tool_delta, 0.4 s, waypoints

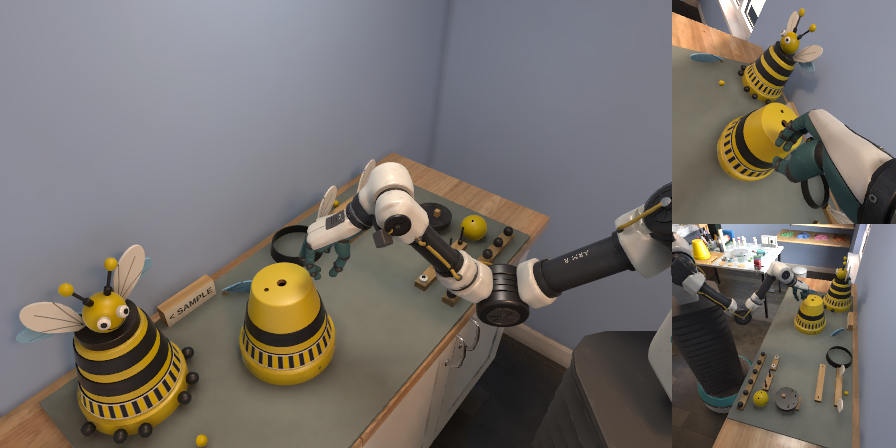R -27 683 693, -7 100 3, -100 -7 -1, 15, tips 15 32 124, 24 61 125, 6 62 125, -10 40 66, -21 39 59. Base. Camera 928, -1 63 77, 100 1 0

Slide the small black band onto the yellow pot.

R455497491499507512512t500494500i500507500m500506500r500500499l500500500 B500500500
